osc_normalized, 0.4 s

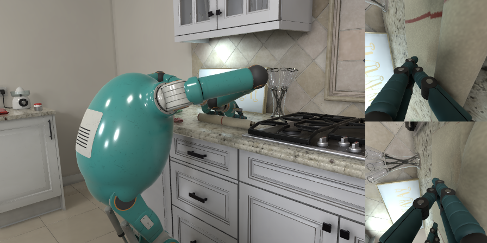R 603 -87 979, 93 8 -35, -35 -2 -94, 0, tips 0 20 144, 12 21 157, -12 21 157. L 578 76 942, 74 4 -68, -68 -3 -74, 0, tips 0 -25 142, 12 -25 157, -12 -26 158. Base. Camera -585 -1148 1242, 58 79 -19, 80 -60 -3

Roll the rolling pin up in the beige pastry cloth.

[-0.085, -0.002, 0.011, 0.000, 0.000, 0.000, 1.00, 0.000, 0.000, 0.000, 0.000, 0.013, 0.005, 0.000, -0.046, -0.013, -0.082, -0.006, 0.008, 0.000, 0.000, 0.000, 1.00, 0.000, -0.039, -0.051, 0.000, 0.000, 0.000, 0.000, 0.000, 0.000, 0.000, 0.000, 0.000]
